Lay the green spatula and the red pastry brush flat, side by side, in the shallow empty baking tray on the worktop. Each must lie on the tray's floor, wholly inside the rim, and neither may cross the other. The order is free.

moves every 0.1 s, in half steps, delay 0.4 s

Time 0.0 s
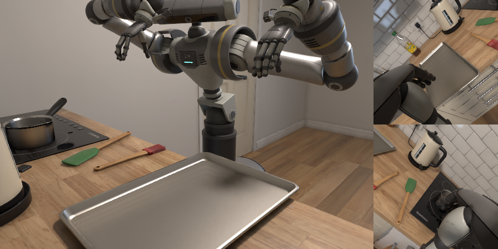C517 R458514491500600500428500431081t513490603i518589604m503590605r489590602l476588586e412474556 L549521423500600500572500569081t513510603i518411604m503411605r489410602l476412586e616531466

hold
Lm500501500
Li498500500m500516499r500509501l500502501
Li496500500m500537488r500536496l502520506
Li496500500m501546468r502553473l505545497
Li497500500m502534463r502543457l506551473
Lr502519463l503531461
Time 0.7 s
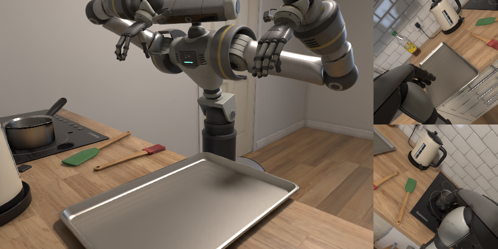C517 R458514491500600500428500431081t513490603i518589604m503590605r489590602l476588586e412474556 L549521423500600500572500569081t513510603i517411604m503415605r489412602l477413586e616531466

Ll501509472
Lm500501495l501500489
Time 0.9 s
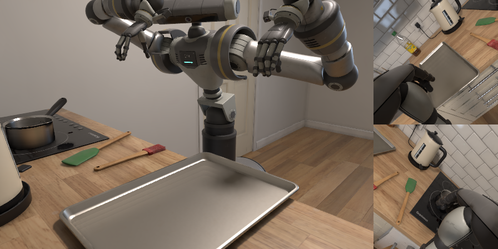C517 R458514491500600500428500431081t513490603i518589604m503590605r489590602l476588586e412474556 L549521423500600500572500569068t513510603i514411604m504449592r489448596l479436591e616531466

Lm500500496r500499496l501500495
Lr500500498l501500498
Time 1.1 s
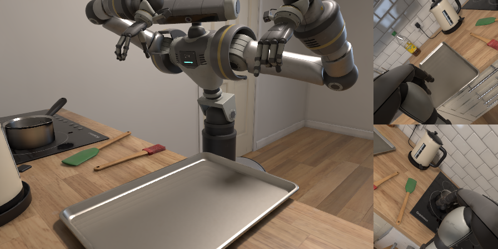C517 R458514491500600500428500431081t513490603i518589604m503590605r489590602l476588586e412474556 L549521423500600500572500569061t513510603i513411604m505463568r491467564l482468564e616531466

L498502499r500500498l500500498
L498504499502502501500r500500499l500500499
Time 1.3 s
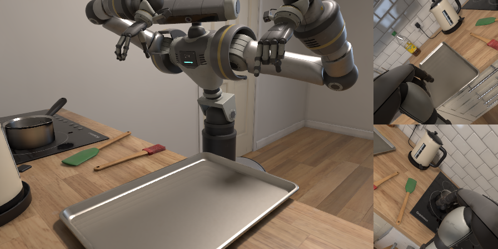C517 R458514491500600500428500431081t513490603i518589604m503590605r489590602l476588586e412474556 L549521423500600500572500569061t513511603i513411604m505464565r491467559l482468554e616531466

L497508497503504503500
L495510496503506503500e493512496
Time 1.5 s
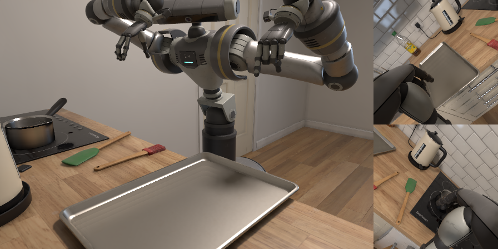C517 R458514491500600500428500431081t513490603i518589604m503590605r489590602l476588586e412474556 L549521423500600500572500569061t513511603i513411604m505463563r491467557l482468551e616531466

L491514495504508501500e491516492
L490518494505508504500e490516494
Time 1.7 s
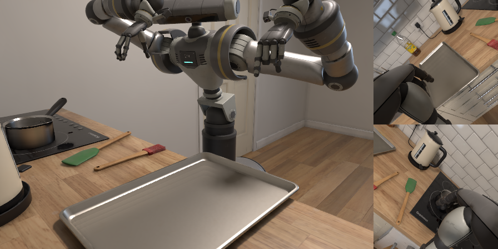C517 R458514491500600500428500431081t513490603i518589604m503590605r489590602l476588586e412474556 L549522423500600500573500569061t513511603i513411604m505463563r492467556l482468551e616531466

Re498502499 L490520494505510504500e493516496
L487524494506512505500e490520494
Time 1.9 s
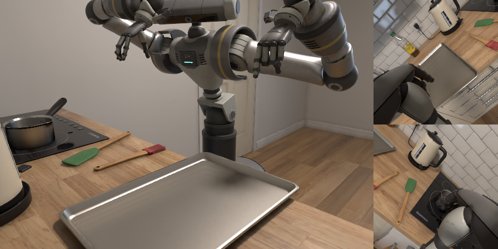C517 R458514491500600500428500431081t513490603i518589604m503590605r489590602l476588586e412474556 L549523423499600502574500567061t513511603i513411604m505463563r492467556l482468551e616532466

L479526490507514504500e486522488
L478524492506516505500e485518487
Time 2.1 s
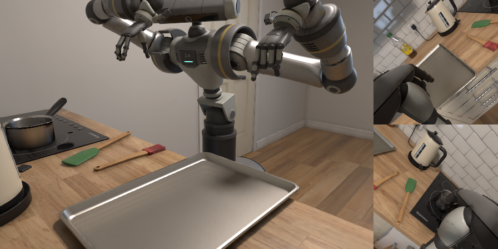C517 R458514491500600500428500431081t513490603i518589604m503590605r489590602l476588586e412473557 L547525422498600504576499565061t513511603i513411604m505463563r492467556l482468551e615534465

L477526493506518508500e483522489
L470530493508520509500e478528486
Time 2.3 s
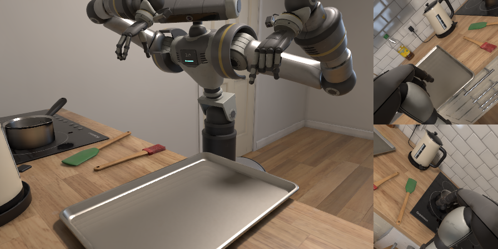C517 R458515491500600500428500431081t513490603i518589604m503590605r489590602l476588586e412474556 L546527422496600506579499561061t513511603i513411604m505463563r492467556l482468551e614536465

L464534493506520508500e476526485
L461534493506522508500e476526485
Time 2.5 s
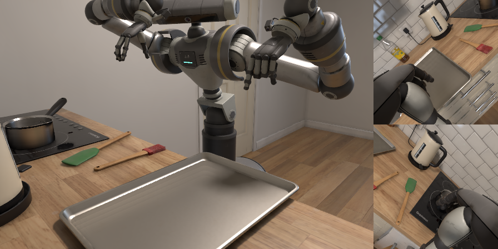C517 R458515491500600500428500431081t513490603i518589604m503590605r489590602l476588586e411474556 L544530421495600509582499557061t513511603i513411604m505463563r492467556l482468551e612538463

L457534495508524509500e473526482
L453532497507526511500e470526480
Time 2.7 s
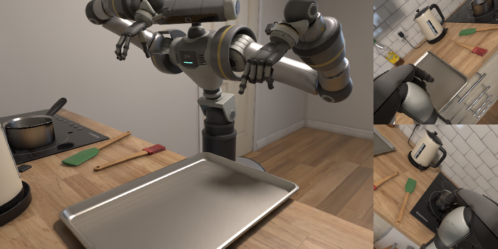C517 R458514491500600500428500431081t513490603i518589604m503590605r489590602l476588586e412474556 L540533420492599512586501550061t513511603i513411604m505463563r492467556l482468551e610541462

L447534497505526510500e467522477
L442532501505528510500e463522476
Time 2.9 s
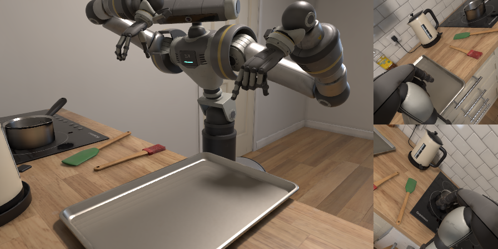C517 R458515491500600500428500431081t513490603i518589604m503590605r489590602l476588586e412474556 L536537420491598515590502543061t513511603i513411604m505463563r492467556l482468551e607544460

L438530502502528510500e457522474
L436528504502528510500e457518474
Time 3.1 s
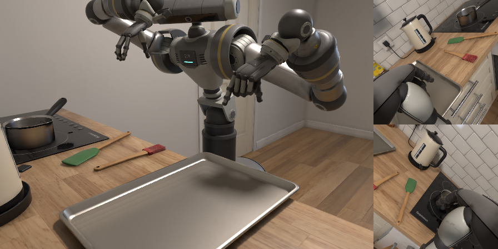C517 R458515491500600500428500431081t513490603i518589604m503590605r489590602l476588586e412474556 L531540419489598519594504534061t513511603i513411604m505463563r492467556l482468551e604546458

L432528506502530510500e457514474
L430526509499532510500e455512473
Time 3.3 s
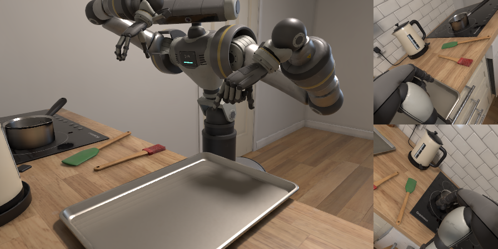C517 R458514491500600500428500431081t513490603i518589604m503590605r489590602l476588586e412474556 L525544419488597522597507525061t513511603i513411604m505463563r492467556l482468551e600549455

L429524513499532510500e454508471
L427522515498530509500e452504470
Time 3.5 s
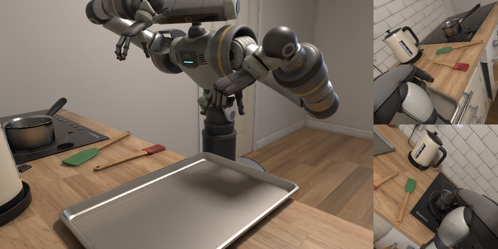C517 R458514491500600500428500431081t513490603i518589604m503590605r489590602l476588586e412474556 L518547420487596524598510514061t513511603i513411604m505463563r492467556l482468551e596551453

L427520515496530507500e451500471
L430518517496530507500e451496471
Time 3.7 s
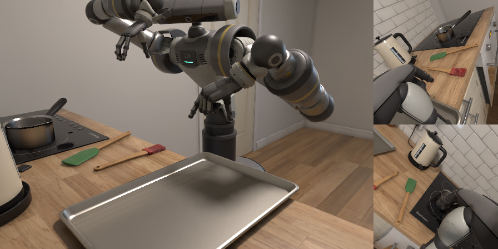C517 R458515491500600500428500431081t513490603i518589604m503590605r489590602l476588586e412474556 L510549421486596525599514502061t513511603i513411604m505463563r492467556l482468551e591552449

L432516518495528506500e452490473
L435518518493528505500e454488474
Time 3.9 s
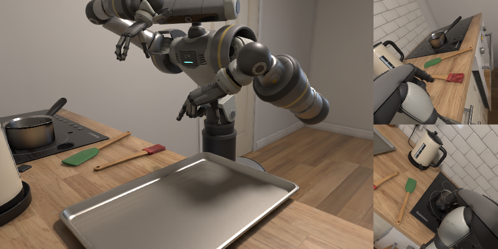C517 R458514491500600500428500431081t513490603i518589604m503590605r489590602l476588586e412474556 L502552422486595527598517491061t513511603i513411604m505463563r492467556l482468551e586552446

L439516519492528504500e454482474
L443514518493526502500e458480475
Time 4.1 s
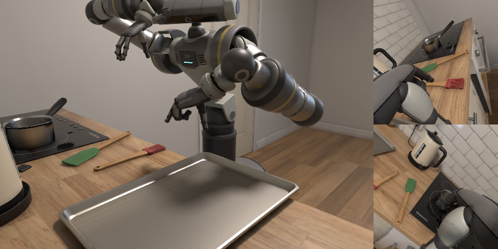C517 R458514491500600500428500431081t513490603i518589604m503590605r489590602l476588586e412474556 L495554424487595527596519479061t513511603i513411604m505463563r492467556l482468551e580551443

L447512516492524501500e460476476
L453512515490524502500e463474479
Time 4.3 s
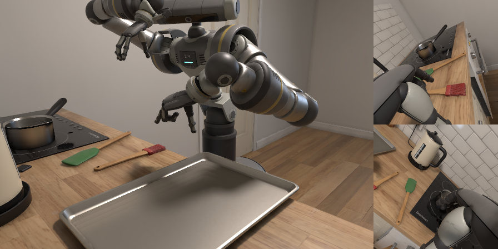C517 R458514491500600500428500431081t513490603i518589604m503590605r489590602l476588586e412474556 L488556426488596526593520469061t513511603i513411604m505463563r492467556l482468551e575550440

L458512512489522501500e466472482
L464512509490520499500e467472483
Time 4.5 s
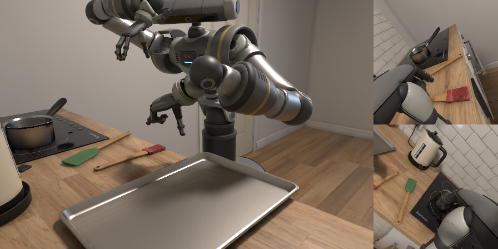C517 R458514491500600500428500431081t513490603i518589604m503590605r489590602l476588586e412474556 L482557428490597524589519459061t513511603i513411604m505463563r492467556l482468551e570548437

L466510506490518499500e469470484
L471510504488516498500e472470487
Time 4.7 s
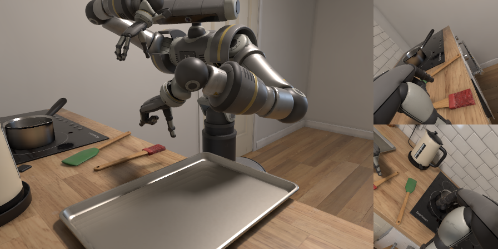C517 R458514491500600500428500431081t513490603i518589604m503590605r489590602l476588586e412474556 L476558429492597521585518451061t513511603i513411604m505463563r492467556l482468551e566545435

L476508503488516498500e476470488
L482508500488514498500e478470489
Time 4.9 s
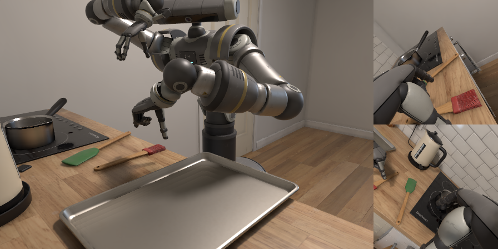C517 R458514491500600500428500431081t513490603i518589604m503590605r489590602l476588586e412474556 L473560430493598518581516444061t513511603i513411604m505463563r492467556l482468551e562542433

L483508496491512498500e482472490
L487506494491510498500e484474491
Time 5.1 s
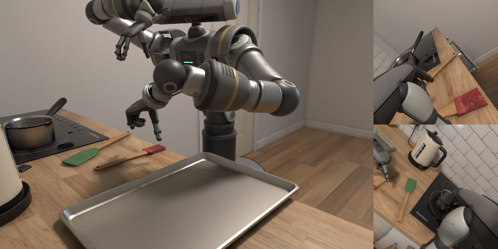C517 R458515491500600500428500431081t513490603i518589604m503590605r489590602l476588586e412474556 L469561430495599514577513438061t513511603i513411604m505463563r492467556l482468551e559539431

L490506494491508498500e487476494
L492504494491508498500e488478495
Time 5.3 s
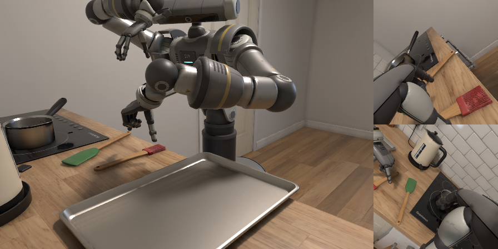C517 R458514491500600500428500431081t513490603i518589604m503590605r489590602l476588586e412474556 L467562430497599511574510433061t513511603i513411604m505463563r492467556l482468551e557536430

L494504495493506499500e490480497
L494504495493506499500e493484496
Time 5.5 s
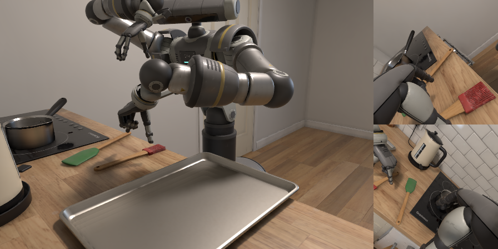C517 R458515491500600500428500431081t513490603i518589604m503590605r489590602l476588586e412474556 L466563430498600508571507430061t513511603i513411604m505463563r492467556l482468551e555533429

L497502495494504498500e494486498
L498502496
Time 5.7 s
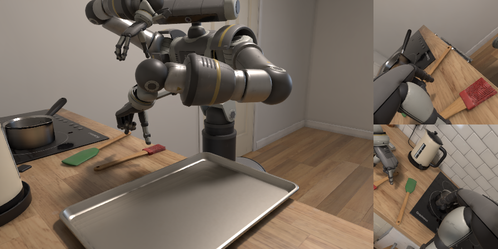C517 R458514491500600500428500431081t513490603i518589604m503590605r489590602l476588586e412474556 L465563429499600504569504428061t513511603i513411604m505463563r492467556l482468551e553530429

L498500496497502500500
hold
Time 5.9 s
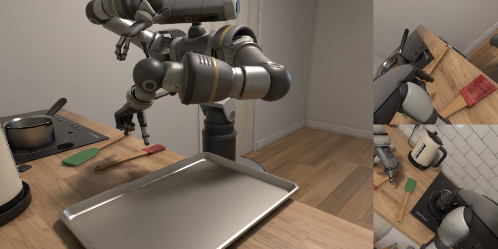C517 R458514491500600500428500431081t513490603i518589604m503590605r489590602l476588586e412474556 L464563428499600502568502426061t513511603i513411604m505463563r492467556l482468551e553529428

L500500500500500500500
hold
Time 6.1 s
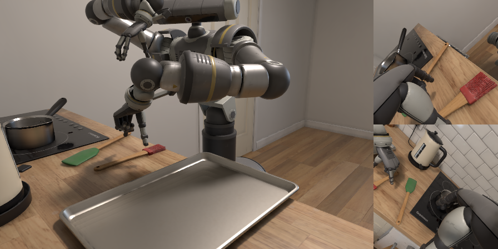C517 R458514491500600500428500431081t513490603i518589604m503590605r489590602l476588586e412474556 L464564428500600501567500426061t513511603i513411604m505463563r492467556l482468551e552528428

hold
hold
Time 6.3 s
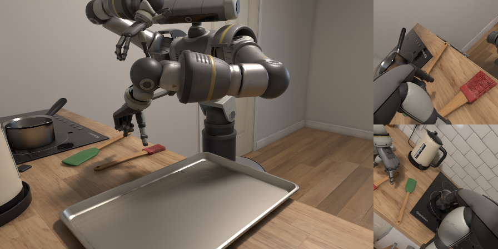C517 R458514491500600500428500431081t513490603i518589604m503590605r489590602l476588586e412474556 L464564427500600500567500425061t513511603i513411604m505463563r492467556l482468551e552528428

L500504500t500497501i500503501
L500508500t500493501i500506501
L500510500t500491499i500509498
L500510500t500490494i500510493
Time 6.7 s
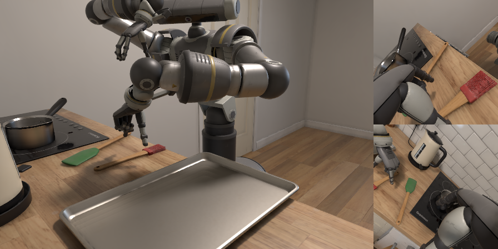C517 R458514491500600500428500431081t513490603i518589604m503590605r489590602l476588586e412474556 L464564427500600500567500426061t513511603i513411604m505463563r492467556l482468551e552528428

L502512501t500490489i500509489
L502512501t500490488i500509489
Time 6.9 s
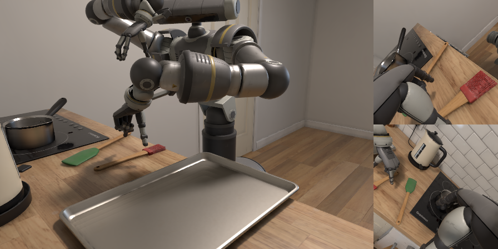C517 R458514491500600500428500431081t513490603i518589604m503590605r489590602l476588586e412474556 L464564427500600500567500426058t513509604i513413604m505463563r492467556l482468551e552528428

L500512500t500490492i500509493
L500510500t500497499i500502500l500500499
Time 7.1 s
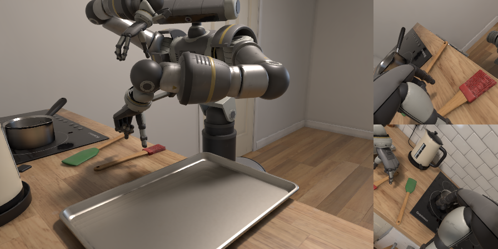C517 R458514491500600500428500431081t513490603i518589604m503590605r489590602l476588586e412474556 L464565427500600500567500426047t513502604i513421604m505463563r492467556l482468551e552528428

L500510500t500490498i501510497m500500498r500500498l500500498
L500510500t500500499i500503499m500500499r500499500l500500499
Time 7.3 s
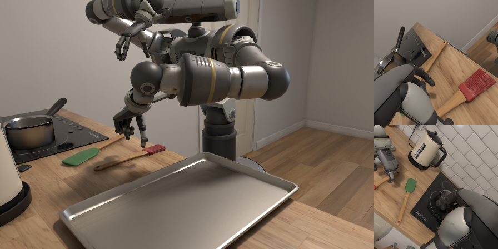C517 R458514491500600500428500431081t513490603i518589604m503590605r489590602l476588586e412474556 L464567428500600500567500426037t513495597i513427596m505463563r492467556l482468551e552529428

L500512500t500499498i500501499m500500501
L500512500t500500499i500501500m500500501r500500501l500500501
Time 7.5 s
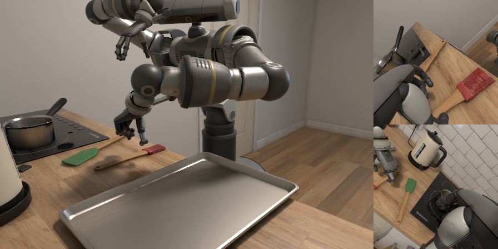C517 R458514491500600500428500431081t513490603i518589604m503590605r489590602l476588586e412474556 L464568427500600500567500426028t513489592i513433592m505463563r492467556l482468551e552529428

L500512500t501490498i502510497m500500499r500500498l500499499
L500510500t501500500i500500501m501500500r500501500l500500501
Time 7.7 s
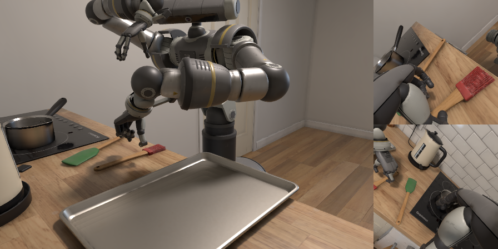C517 R458514491500600500428500431081t513490603i518589604m503590605r489590602l476588586e412474556 L464569427500600500567500426023t513485592i514437591m505463562r492467555l482467549e552530429

L500510500t500501500i499496501m500500501r500500501e500496500
L500510500m500500501r500500501
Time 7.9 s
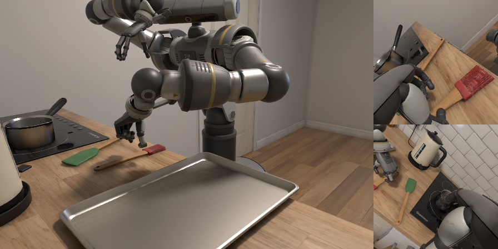C517 R458514491500600500428500431081t513490603i518589604m503590605r489590602l476588586e412474556 L464570428500600500567500426024t513487591i513436591m505463562r492466556l482467549e552530429

L500510500
L500512500
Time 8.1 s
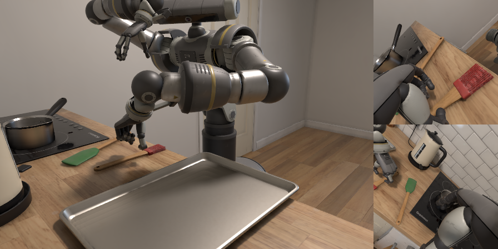C517 R458514491500600500428500431081t513490603i518589604m503590605r489590602l476588586e412474556 L464571428500600500567500426016t513482590i515442590m505463562r492466555l482467549e552531429

L500512500
L500510500
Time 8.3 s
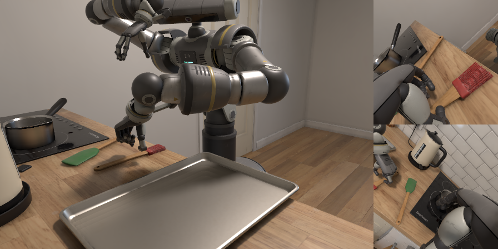C517 R458514491500600500428500431081t513490603i518589604m503590605r489590602l476588586e412474556 L464572427500600500567500426021t513484590i514437591m505464563r492467556l482467550e552530429

L500510500
L500512500
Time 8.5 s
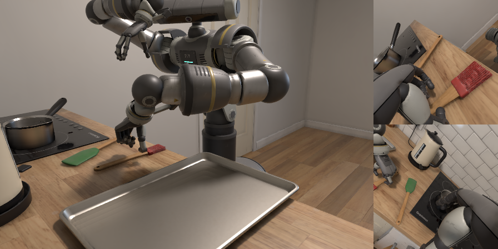C517 R458514491500600500428500431081t513490603i518589604m503590605r489590602l476588586e412474556 L464574428500600500567500426022t513484590i513436591m505463563r492466556l482467550e552531429

L500512500
L500512500
